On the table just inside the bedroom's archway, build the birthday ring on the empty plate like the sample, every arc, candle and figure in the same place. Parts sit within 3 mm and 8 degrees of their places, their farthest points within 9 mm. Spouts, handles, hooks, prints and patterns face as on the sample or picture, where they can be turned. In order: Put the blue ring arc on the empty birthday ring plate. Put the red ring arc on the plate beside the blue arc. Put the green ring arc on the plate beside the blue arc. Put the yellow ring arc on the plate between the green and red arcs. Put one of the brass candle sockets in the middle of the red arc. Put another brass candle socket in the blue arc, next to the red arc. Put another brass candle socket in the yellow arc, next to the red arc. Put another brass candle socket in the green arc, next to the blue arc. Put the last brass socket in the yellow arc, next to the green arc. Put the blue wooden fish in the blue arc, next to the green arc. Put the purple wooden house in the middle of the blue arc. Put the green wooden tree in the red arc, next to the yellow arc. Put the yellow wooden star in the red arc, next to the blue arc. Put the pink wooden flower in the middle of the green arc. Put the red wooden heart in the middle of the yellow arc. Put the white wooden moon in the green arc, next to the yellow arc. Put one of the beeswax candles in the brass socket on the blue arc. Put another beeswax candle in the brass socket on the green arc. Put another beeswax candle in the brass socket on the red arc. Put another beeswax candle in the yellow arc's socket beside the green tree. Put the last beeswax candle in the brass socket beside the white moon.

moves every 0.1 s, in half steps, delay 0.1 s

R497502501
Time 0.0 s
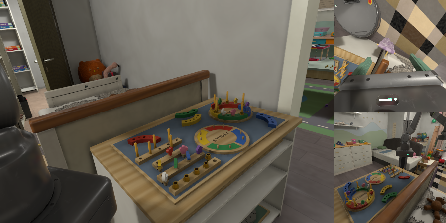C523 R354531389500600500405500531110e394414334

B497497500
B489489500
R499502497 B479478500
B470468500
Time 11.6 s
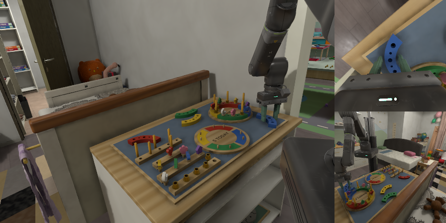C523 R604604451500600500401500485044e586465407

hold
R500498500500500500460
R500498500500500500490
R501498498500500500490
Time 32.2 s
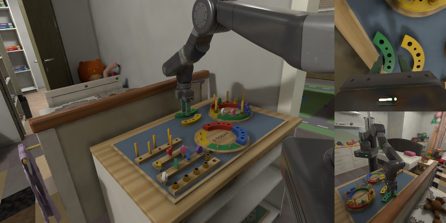C523 R515602482500600500532500405045e534494405

hold
hold
R501498496500502500460
R501498498500502500460
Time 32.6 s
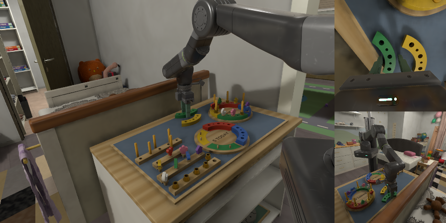C523 R515603482500600500531500405045e534495406

R501498498500500500460
hold
R501498498500500500464
hold
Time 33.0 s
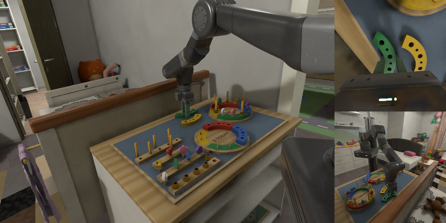C523 R515604482500600499531499405029e534495406

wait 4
R501478498
R502458494
R508448480
R514452458500504500500
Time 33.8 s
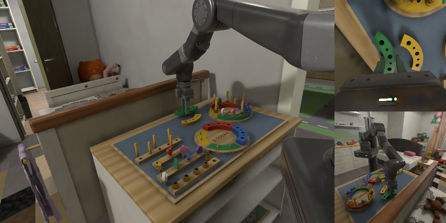C523 R515598481500600500531500405029e534492405

R521464431500508500500
R526478411500512500500
R529488404500516500500
R532494403500518500500
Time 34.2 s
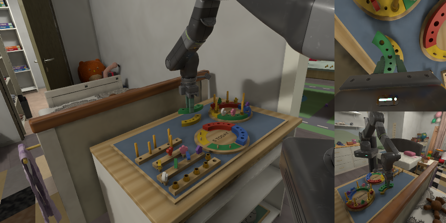C523 R521592463499600500522500403029e536468398

R532498401498520499500
R531496400498522499500
R531496400500524500500
R532496403500524500500
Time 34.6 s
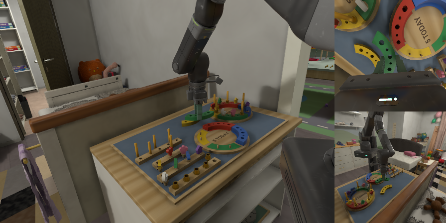C523 R527591441499600500506500400029e537455390

R532496403498524499500
R532496403498524499500
R532498403500522500500
R529498404500520500500
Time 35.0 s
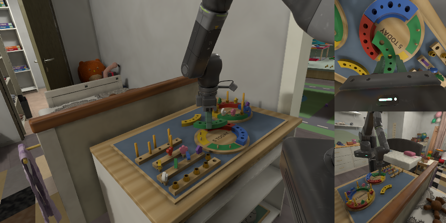C523 R534591420500600500488500401029e537447384

R526502413498516499500
R524506428498514499500
R519514447500510500500
R511518466500506500500
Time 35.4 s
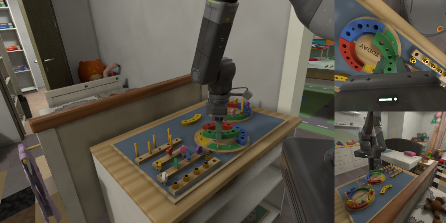C523 R539593404500600500477500403029e535445381

R505516483
R502510494
R501504498
R500504500
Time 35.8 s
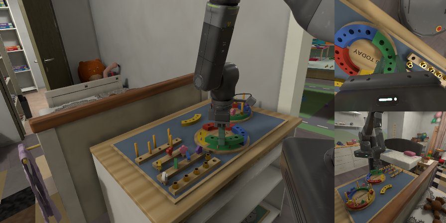C523 R540596402500600500476500403029e534447382

hold
hold
R503498499
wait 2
R500502500
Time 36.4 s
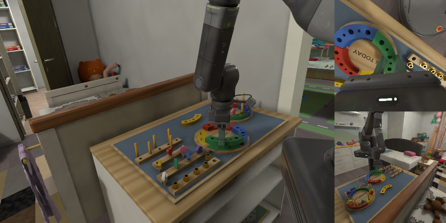C523 R540596402500600500476500403029e534447382

R498504499
R501506498
R501508498
R501510498
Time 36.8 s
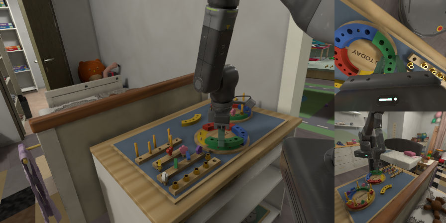C523 R539598402500600500476500403029e533449383

R501510498
R501508498
R503510499
R503514499
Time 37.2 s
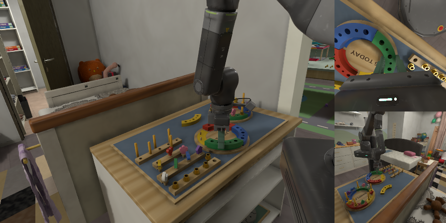C523 R539599402500600500476500403029e532450384

R501516498
R501516498
R503514499
R503512499
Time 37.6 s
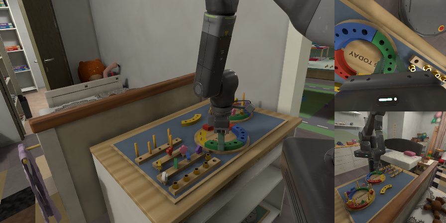C523 R539601402500600500476500403029e532452385

hold
hold
R503504499
R503498499500500500515
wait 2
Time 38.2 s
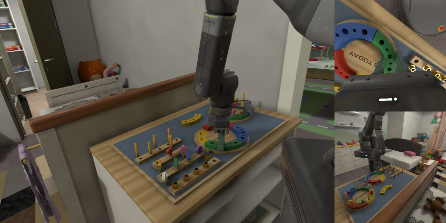C523 R539601402500600500476500403029e532452385

hold
hold
hold
hold
R501498498
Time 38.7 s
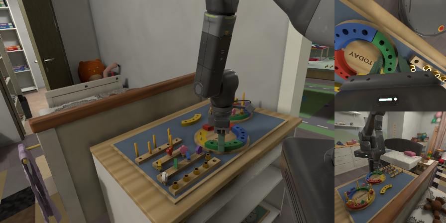C523 R540601402500600500476500403044e532452385

R501494498
R500478500500498500500
R498462506500494500500
R493460529500482500500
R484468556500472500500
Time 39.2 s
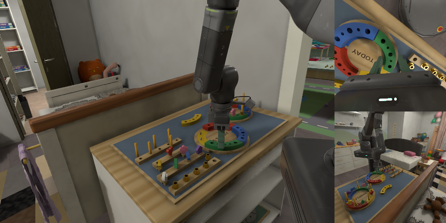C523 R539595404500600500480500402044e535446382

R478480577500468500500
R476492589500466500500
R475498591502464501500
R475500591502464501500
